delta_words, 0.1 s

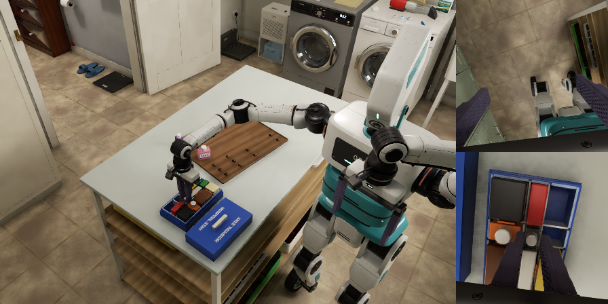R -157 1183 1060, 0 100 0, -80 1 60, 24. L 344 777 615, 0 100 0, -67 0 74, 128. Base. Camera 1259, 1 66 75, 100 -1 0

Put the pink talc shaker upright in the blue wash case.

R right 3 up 26 away 17 ccw 3 open 16 L right 0
